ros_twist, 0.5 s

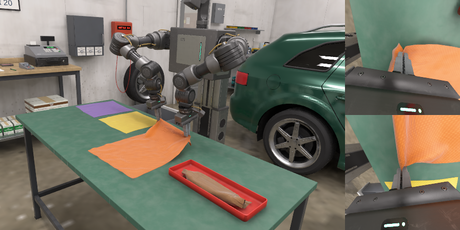R 325 -33 886, -20 5 -98, 98 -1 -20, 2. L 380 239 892, -20 -5 -98, 98 0 -20, 3. Base. Camera 1307 1061 1389, -67 -67 -31, -72 69 5

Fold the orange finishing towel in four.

right_twist: {linear: {x: -0.001, y: 0.000, z: -0.002}, angular: {x: 0.01, y: 0.00, z: 0.00}}
right_gripper: {position: 0.000}
left_twist: {linear: {x: -0.001, y: 0.001, z: 0.000}, angular: {x: 0.00, y: 0.00, z: 0.00}}
left_gripper: {position: 0.006}
cmd_vel: {linear: {x: 0.000, y: 0.000}, angular: {z: 0.000}}
